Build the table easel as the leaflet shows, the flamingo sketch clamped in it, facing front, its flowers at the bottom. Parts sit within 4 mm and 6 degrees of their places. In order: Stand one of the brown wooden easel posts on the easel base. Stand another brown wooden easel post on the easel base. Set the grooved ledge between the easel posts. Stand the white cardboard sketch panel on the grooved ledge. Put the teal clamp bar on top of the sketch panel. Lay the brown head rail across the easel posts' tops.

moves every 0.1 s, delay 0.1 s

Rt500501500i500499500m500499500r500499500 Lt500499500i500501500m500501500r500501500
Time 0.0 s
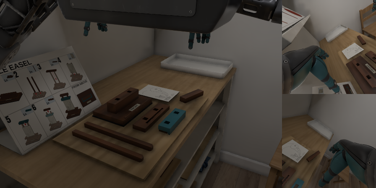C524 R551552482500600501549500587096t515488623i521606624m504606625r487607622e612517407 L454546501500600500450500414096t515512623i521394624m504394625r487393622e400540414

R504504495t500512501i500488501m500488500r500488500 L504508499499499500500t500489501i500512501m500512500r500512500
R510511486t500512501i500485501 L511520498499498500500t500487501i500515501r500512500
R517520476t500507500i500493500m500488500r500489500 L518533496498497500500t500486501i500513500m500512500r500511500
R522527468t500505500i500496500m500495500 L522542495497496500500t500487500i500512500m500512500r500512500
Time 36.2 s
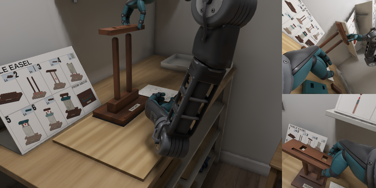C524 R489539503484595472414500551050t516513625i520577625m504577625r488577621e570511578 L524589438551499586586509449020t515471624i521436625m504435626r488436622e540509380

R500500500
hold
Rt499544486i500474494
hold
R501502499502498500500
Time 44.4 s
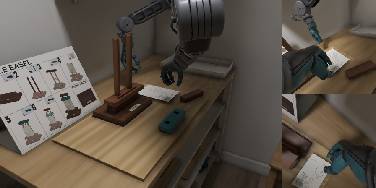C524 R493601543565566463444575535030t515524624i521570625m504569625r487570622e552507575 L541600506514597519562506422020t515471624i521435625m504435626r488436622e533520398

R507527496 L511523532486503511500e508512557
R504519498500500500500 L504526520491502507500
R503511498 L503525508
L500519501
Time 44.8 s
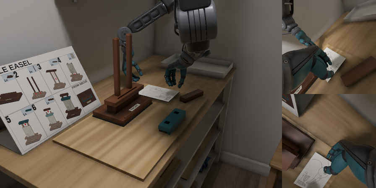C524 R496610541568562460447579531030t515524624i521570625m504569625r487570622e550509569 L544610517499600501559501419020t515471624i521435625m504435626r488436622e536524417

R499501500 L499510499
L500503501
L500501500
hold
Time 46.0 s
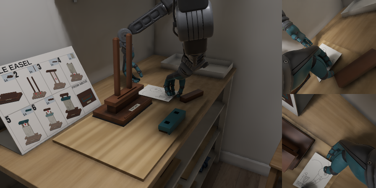C524 R495611541567562460446578532030t515524624i521570625m504569625r487570622e550509569 L543622518500600501559501419020t515471624i521436625m504436625r488436622e535524424

L500505500
L500503500
L501503499
hold
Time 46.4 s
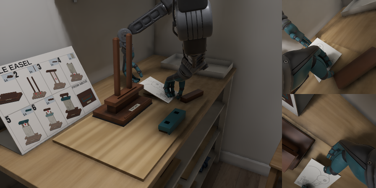C524 R495611541567562460446578532030t515524624i521570625m504569625r487570622e550509569 L543623519499600501559501419019t515471624i521436625m504437624r488436622e535524425

Lr499499500
Lm501497502
hold
R502501499 Lm500496502
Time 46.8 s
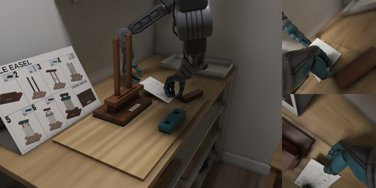C524 R495611541567562460446578532030t515524624i521570625m504569625r487570622e550509569 L543623519499600501559501419018t515471624i521436625m504438625r487436621e535524425

R507503496 Li500498501r500499500
R511505494 Lm500495502
R512505493
R511505494t500505500i500496500m500495500r500495500 Li500498501m500495502
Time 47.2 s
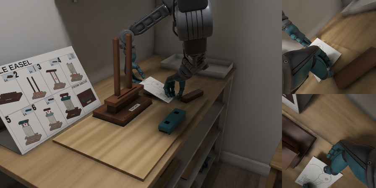C524 R499613538567562460446578532030t515524624i521570625m504569625r487570622e553511569 L544623519499600501559501419019t515471624i521436625m504437625r487435621e535524425

R511504494
R509503495t500505500i500496500m500495500r500495500 Lm500494502r500501500
R505502497t500504500i500496500m500495500r500495500 L499503499
Rt500504500i500496500m500495500r500495500
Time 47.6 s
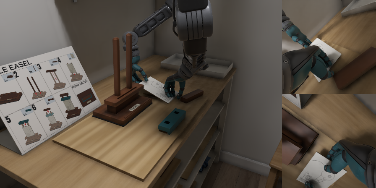C524 R503614536567562460446578532019t515530624i521564625m504563625r487564622e555511570 L544623519500600502559501419019t515471624i521436626m504437625r487435621e535524425

Rt500504500i500496500m500495500r500495500 Lm499494502
Rt500504500i500496500m500495500r500495500
Rt500504500i500496500m500495500r500495500 Li500497500
R500500500500500501500t500504500i500496500m500494500r500495500
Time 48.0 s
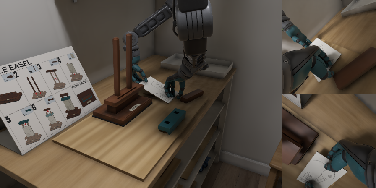C524 R503614536567562460446578532008t515535624i521559625m504556626r487557622e555511570 L544623519500600502559501419019t515471624i521436626m504436625r487436621e535524425

Rt500504500i500496500m500494500
Rt500504500i500495500m500499499r501500500 Lm500493503
Rt500499500i500495500m500500499
R500500500i500495500
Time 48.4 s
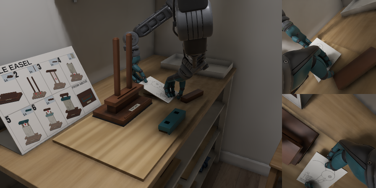C524 R503614536567563460446578532003t515537625i521555626m504555626r488556622e556511570 L544623519500600501559501419020t515471624i521436625m504436625r487436621e535524425

Rt501508498i500497499m500495499r500498499
Rt501517495i499494497m500493498r500497499
Rt502522492i499491495m501492497r500497499 Li501498500
Ri499490495m501492496
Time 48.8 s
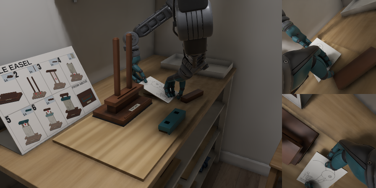C524 R503614536567563460446578531000t515539624i521554625m504554626r487556622e556512570 L544623519500600501559501419020t515471624i521435625m504436625r487436621e535524425

Rt502520492i499489495m501491496r500496498 Li501499501
L501498498m500492504
L506483495
R500495500 L513468492500501500500i499501500
R500479500e505493515 L524460487m500503498e509496469
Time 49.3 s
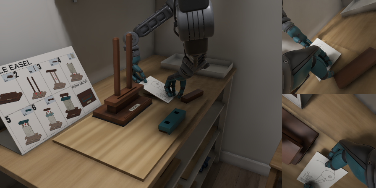C524 R503614536567563460446578531000t515540624i520554625m504553626r487555621e556511570 L545618517500600501559501419024t515471624i522434626m504429629r487436621e537524419

R502464498501500502500 L533462482m500506497
R507455491504499506500r501499500 L539471478i500501499m500506497
R515452483506499510500 L544480474m500503499
R519449478508499513500 L543486474
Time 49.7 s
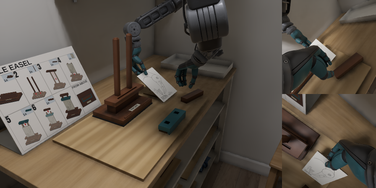C524 R505598534563569463440573534000t515539624i520554625m504552626r488553621e565507582 L560603509500600501558501419021t515471624i521436625m504435625r487436621e544520407

R522448475509498516500 L539488478
R524448471510498518500 L532491481e510494490
R525448469510498518500 L524493485
R521450464511498520500e510502498 L513496491
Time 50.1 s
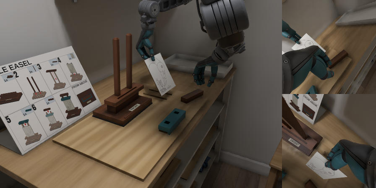C524 R514576523543587476424550542000t516539624i520553625m504552626r488553621e577503588 L575598500500600502558502419020t515471624i521436625m504435625r487436621e549517402

R516453458512498521500
R504464450512498522500
R493476443513498523500e472531454
R484488439512498522500e464530444
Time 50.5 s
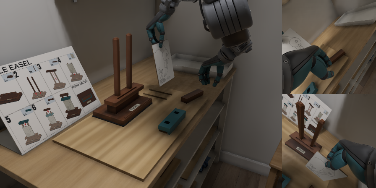C524 R517559505513599493412515545000t516539624i520553625m504552626r488553621e572512576 L578598498500600502558501419020t515471624i521436625m504435625r487436621e550517402

R478496440511498520500e464524441
R476501446510498518500e474518442
R476503454509498516500e493515446
R475505470507499512500e507512459
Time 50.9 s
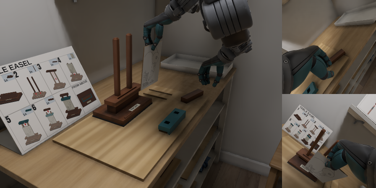C524 R506557481484598510412481543000t516539624i520553625m504552626r488553621e561521551 L577598498500600501558501419020t515471624i521436625m504435625r487436621e550517402

R473507487504499508500e511508475
R474508502502499504500t500520492i500490496r500499500e506503492
R478507510
R485505510
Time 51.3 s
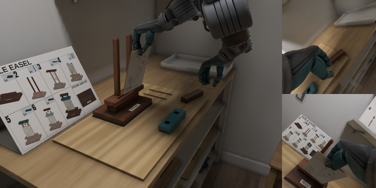C524 R495559477474595516414470541000t516539624i521554625m504552626r488552621e563522545 L578598498500600501558501419020t515471624i521436625m504435625r487436621e550517402

R492502505
R498501502
R499500501
hold
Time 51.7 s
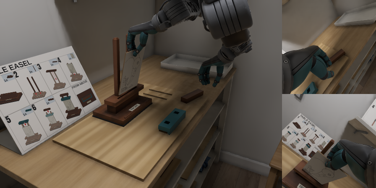C524 R492560479474595515414470541000t516539624i521554625m504552626r488552621e563522546 L577598498500600502558501419020t515471624i521436625m504435625r487436621e550517402

hold
R499504501501499500500
R497507502502498499500
R498506502
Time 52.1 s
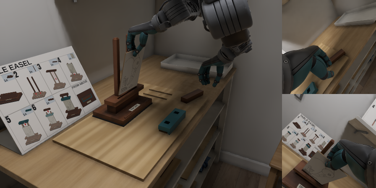C524 R491561479474595516413470539000t516539624i521554625m504552626r488552621e563522546 L577598498500600502558501419020t515471624i521436625m504435625r487436621e550517402

R499502501
hold
hold
R499500500501499500500
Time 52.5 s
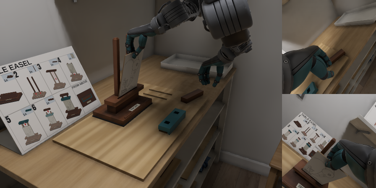C524 R491562480474595516413470539000t516539624i521554625m504552626r488552621e563522546 L577598498500600502558501419020t515471624i521436625m504435625r487436621e550517402

R499500500501499499500
R499503501
R499506501
R499508501
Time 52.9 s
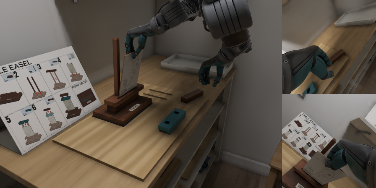C524 R490563480475595517412470537000t516539624i521554625m504552626r488552621e563522546 L577598498500600502558501419020t515471624i521436625m504435625r487436621e550517402

R498507501
R499504501
Rt499520492m500492496r500499500
hold
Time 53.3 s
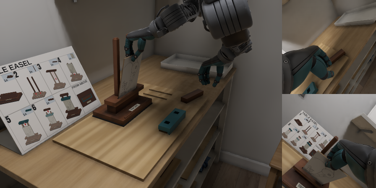C524 R490566480475595517412470538000t516539624i521554625m504552626r488552621e563522546 L577598498500600502558501419020t515471624i521436625m504435625r487436621e550517402

R500501500
R499501500
R495500503
R490500506500500499500
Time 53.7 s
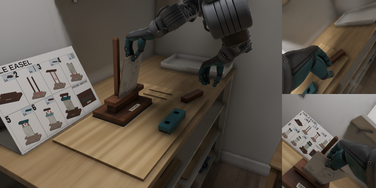C524 R489566481475595517412470538000t515539624i521554625m503552626r488552621e562522546 L578598498500600502558501419020t515471624i521436625m504435625r487436621e550517402

R487500508 L500500500
R487500508499500499500e492497505
R488500508499501499500
R489500507
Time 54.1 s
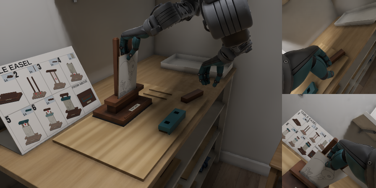C524 R484565484476596516412472538000t515539624i521554625m503552626r488552621e560521548 L577598498500600502558501419020t515471624i521436625m504435625r487436621e550517402

R493500504500500499500i499490496m502492495r500498499
R496500502t500515494i499492497m501494496
Rt500505498i500497499m500498499r500499500
Rt500499500i500501500m499501500r500501500
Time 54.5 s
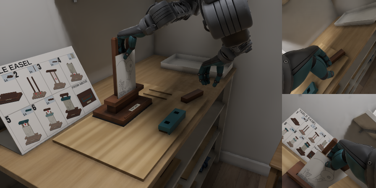C524 R482565485477596516412473538000t515539624i521554625m503553626r488552622e559521549 L578598498500600502558501419020t515471624i521436625m504435625r487436621e550517402

Rt500497500i500503500m500503500r500503500
R500500500t500495500i500505500m500505500r500505500
Rt500494500i500506500m500508500r500507500
Rt500497500m501505500
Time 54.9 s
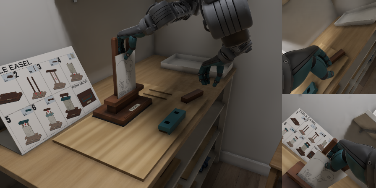C524 R482565485477596516412473538010t515534624i521560625m503558626r488558622e559521549 L578598498500600502558501419020t515471624i521436625m504435625r487436621e550517402

R500497500i500502500 L500501498
R501485500 L502507489
R504474498 L504514478
R517476489i500498500m500500499e501501497 L506522466
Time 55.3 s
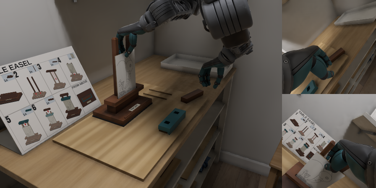C524 R482559485477596516412473538014t515533624i521562625m504561626r488561622e559521549 L578601493500600501558501419020t515471624i521436625m504435625r487436621e549516400

R531486481t500494500i500505500m500506499r500506500e507504492 L507527458
R541501477498501500500t500482500i500517500m500516500r500514500e516506489 L508530453
R545515477495501499500t500475500i500525500m500521501r500520501e523507490 L508531452
R543529481492501498500m500519500e526506494 L507531452
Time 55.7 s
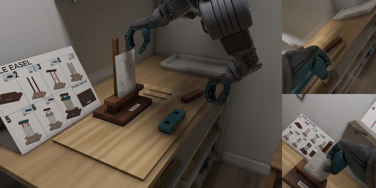C524 R499558476478597513412475540045t515517625i521578626m504576626r488575622e565523545 L582614474500600501558501419020t515471624i521436625m504435625r487436621e546515394

R539538485490502497500r500513499e527505498 L507529455
R536543487489502497500r500508499e526504500 L506524462
R535544488488502497500m500502500e525502501 L505519470
R535544489488503497500e523501501 L504515478
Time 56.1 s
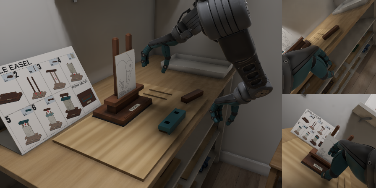C524 R515576469482598497412485546065t515507624i521587625m504587625r488588622e576524545 L584625457500600501558501419020t515471624i521436625m504435625r487436621e545515393

R534544489488503497500e520501499 L503511485500500501500
R531544489489502497500e517501498 L501506491
R528542489490501498500e513500495
R519540490492501498500e507501491
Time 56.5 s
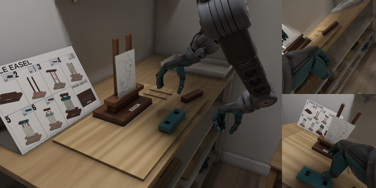C524 R529596463485597482414496550066t515507624i521587625m504587625r488588622e584525543 L585628452499600502558502419020t515471624i521436625m504435625r487436621e546516395

R510537491495501499500e501502487
R502530493e497502485
R499523495e496501487
R498513497e497500492
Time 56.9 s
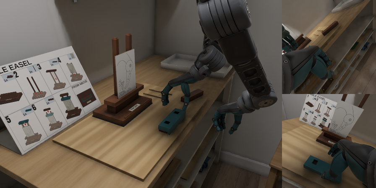C524 R531609460486596478414499551066t515507624i521587625m504587625r488588622e583526537 L585628452499600501558501419020t515471624i521436625m504435625r487436621e546516394

R499506498
hold
hold
hold
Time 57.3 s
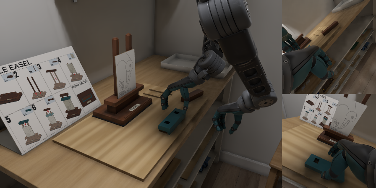C524 R531611459486596478414499551066t515507624i521587625m504587625r488588622e583526536 L585628453499600501558501419020t515471624i521436625m504435625r487436621e546516394

R499507499
R498515498
R497517497499500499500
R497517497t500507500i500494500m500494500r500494500
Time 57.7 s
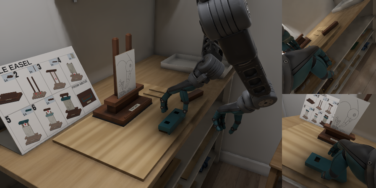C524 R530616458486596477414500551066t515507624i521587625m504587625r488588622e582526533 L585628452499600501558501419020t515471624i521436625m504435625r487436621e546516394

R497516497t500513500i500488500m500488500r500488500
R497514496t500512500i500488500m500488500r500488500
R498508499t500511500i500488500m500488500r500488500
R500503500t500499500i500499500m501500500r500494500
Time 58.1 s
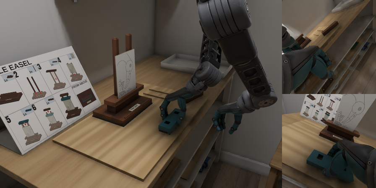C524 R529621457487596477414500551045t515516625i521575626m504575626r488575622e580526528 L585628452499600501558501419020t515471624i521436625m504435625r487436621e546516395

Rt501516497i500493498m501498498r500498500
Rt503534490i500485496m500494497r500496499
Rt504544484i499478494m500488496r500494499
Rt503541485i499477494
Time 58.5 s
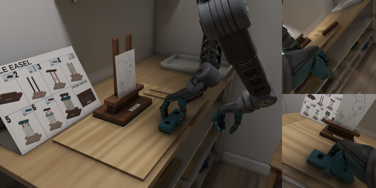C524 R529622457487596477414500551042t516518624i521575625m504575625r487575622e580526528 L585628453499600501558501419020t515471624i521436625m504435625r487436621e546516395

Rt503542484i500474493m500485496
Ri500474493r501493498
R500497500
R500484500e500500511
R498469501
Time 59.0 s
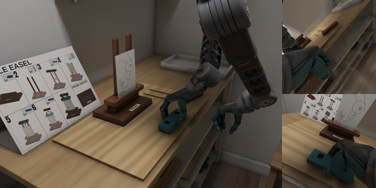C524 R529620457487596477414500551042t517518624i521575625m503575625r487574621e580526530 L585628452499600501558501419020t515471624i521436625m504435625r487436621e546516394

R492457505
R486450508
R479448511e496498526
R474449514t501543484m501487497r500495499e491498524
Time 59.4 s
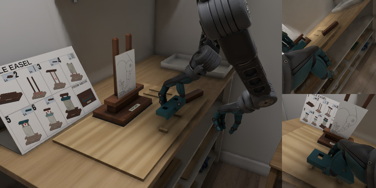C524 R525601460487596477414501551042t517518624i521575625m503575625r487574621e581525541 L585628453500600501558501419020t515471624i521436625m504435625r487436621e546516395

R473450515e491497521 L500500500
R474450515e491496518
R473449515t501542484e489496515
R473450515e487497513
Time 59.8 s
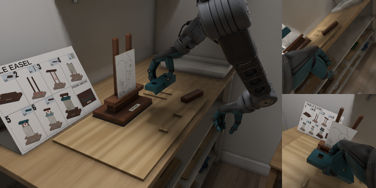C524 R513579466487596477414501551042t516518624i521575625m504575625r487574622e577523550 L585628452500600501558501419020t515471624i521436625m504435625r487436621e546515395

R474450515t501541485i500475493e486497510
R474450515e484496508
R474450515e482496505
R473451515e480496503
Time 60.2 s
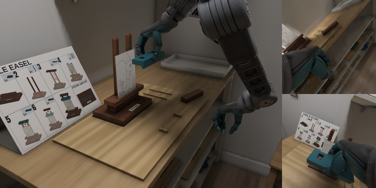C524 R502557473487596477414500551042t516518624i521575625m504575625r487575622e570522554 L585628452499600501558501419020t515471624i521436625m504435625r487436621e546515395

R473457515t500540486i499476494r501494499e479496503
R473465516e480495503
R471478517e483495505
R470490517e486494506
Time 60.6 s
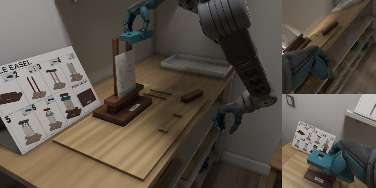C524 R491540480487596477414500551042t515518624i521575625m504575625r488575622e562520555 L585628453499600501558501419020t515471624i521436625m504435625r487436621e546516395

R474498515e490495506
R480501513t501539487i500477494m501487497e494496506
R488502508
R494501503t501538487i499478494
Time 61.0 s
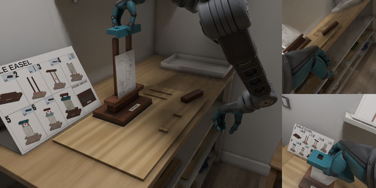C524 R480539487487596477414500551042t514518624i521575625m504575626r488575622e559518557 L585628453499600501558501419020t515471624i521436625m504435625r487436621e546515395

R498500501m500488496
hold
hold
hold
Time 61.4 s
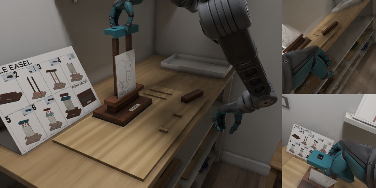C524 R479539487487596477414500551042t514518624i520575625m504575625r488575622e559518558 L585628453499600501558501419020t515471624i521436625m504435625r487436621e546516395

R501504499t502539486
R502508499
R502509500
R500508501
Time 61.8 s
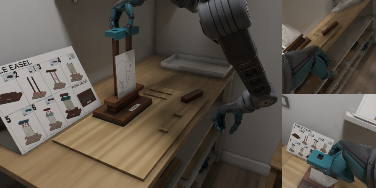C524 R480541487487596477414500551042t514518624i520575625m504575625r488575622e560518558 L585628453500600501558501419020t515471624i521436625m504435625r487436621e546516395

R500508500
R500507500
R500504500
hold
